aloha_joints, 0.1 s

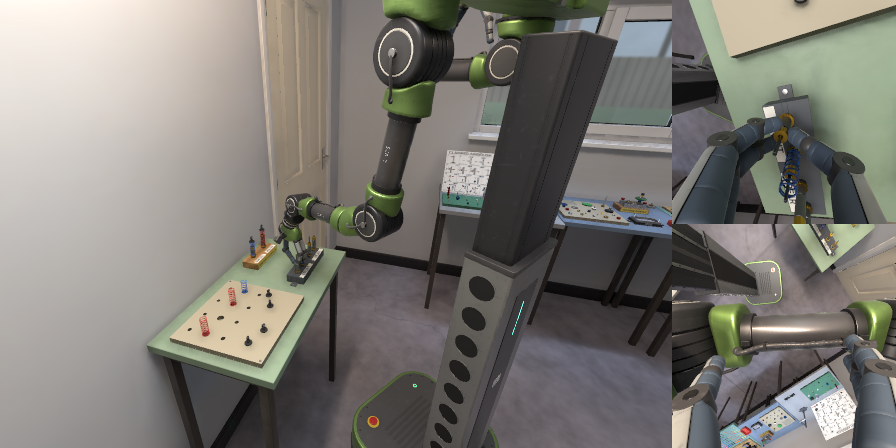R joints 3 81 130 2 110 -1, 250 -232 1642, 0 0 -100, 100 0 0, 126, tips 0 -75 146, 12 74 147, -12 74 147. L joints 4 3 83 -7 -57 -165, 501 258 905, -18 -5 -98, 94 28 -19, 5, tips 0 12 145, 12 -10 146, -12 -10 146. Torso joints 833. Base. Camera -365 775 1537, 70 -57 -43, -63 -78 2
[0.072, 0.045, 1.452, -0.128, -0.997, -2.886, 0.04, 0.000, 0.012, 0.145, 0.012, -0.010, 0.146, -0.012, -0.010, 0.146, 0.046, 1.408, 2.263, 0.032, 1.915, -0.025, 1.00, 0.000, -0.075, 0.146, 0.012, 0.074, 0.147, -0.012, 0.074, 0.147, 0.833, 0.000, 0.000, 0.000]

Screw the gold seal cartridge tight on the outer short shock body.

[0.061, 0.051, 1.447, -0.238, -1.046, -2.635, 0.05, 0.000, 0.014, 0.145, 0.012, -0.012, 0.146, -0.012, -0.011, 0.146, 0.046, 1.408, 2.263, 0.032, 1.915, -0.025, 1.00, 0.000, -0.075, 0.146, 0.012, 0.074, 0.147, -0.012, 0.074, 0.147, 0.833, 0.000, 0.000, 0.000]
